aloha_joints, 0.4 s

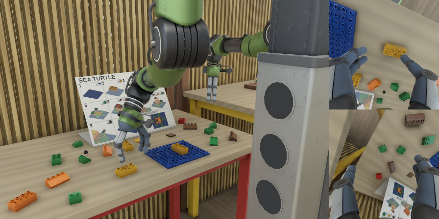R joints -6 12 77 -30 -61 -128, 589 -214 162, 0 0 -100, -80 60 0, 126, tips 0 -75 146, 12 74 147, -12 74 147. L joints -6 -10 84 -32 -97 -55, 342 248 63, 0 -2 -100, -45 89 -2, 75, tips 0 47 145, 12 -45 146, -12 -45 146. Torso joints 811. Base. Camera -451 475 438, 88 -38 -27, -40 -92 -1
[-0.107, -0.167, 1.463, -0.558, -1.696, -0.956, 0.59, 0.000, 0.047, 0.145, 0.012, -0.045, 0.146, -0.012, -0.045, 0.146, -0.108, 0.202, 1.340, -0.529, -1.059, -2.239, 1.00, 0.000, -0.075, 0.146, 0.012, 0.074, 0.147, -0.012, 0.074, 0.147, 0.811, 0.000, 0.000, 0.000]

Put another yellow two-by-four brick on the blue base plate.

[-0.038, -0.218, 1.503, -0.652, -1.560, -1.131, 0.59, 0.000, 0.046, 0.144, 0.012, -0.046, 0.146, -0.012, -0.045, 0.146, -0.108, 0.204, 1.336, -0.530, -1.058, -2.238, 1.00, 0.000, -0.075, 0.146, 0.012, 0.074, 0.147, -0.012, 0.074, 0.147, 0.811, 0.000, 0.000, 0.000]
